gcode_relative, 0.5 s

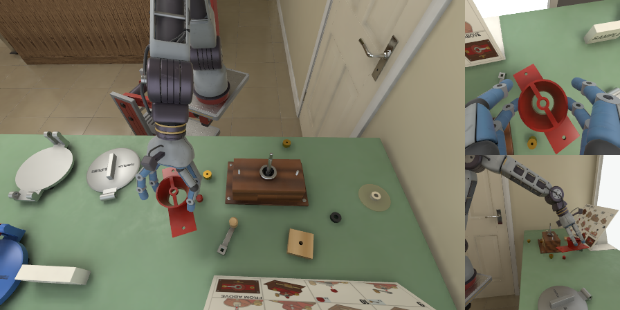R 567 -579 138, 7 -49 -87, -97 -23 4, 94, tips 19 -55 147, 18 55 147, -18 43 148, -18 -42 148. Camera 808 -699 593, -29 50 -81, 89 45 -4

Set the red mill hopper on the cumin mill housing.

G91 G1 X78.1 Y78.9 Z72.9 A3.1 B-2.4 C34.7 S93.8
